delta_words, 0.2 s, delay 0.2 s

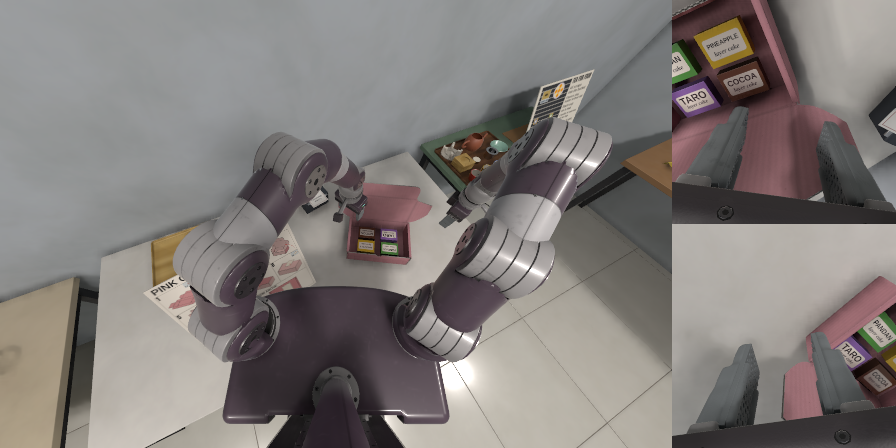R 391 669 408, -5 99 10, -67 4 -74, 44. L 54 667 437, 8 99 15, -79 -3 61, 57. Base. Head 0 60. Camera 869, 0 87 50, 100 0 0

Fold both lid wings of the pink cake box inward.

R left 20 up 20 away 30 tipaway 3 ccw 17 tipleft 1 close 1 L left 25 up 28 away 38 tipaway 3 cw 30 tipleft 2 close 9 B500500500
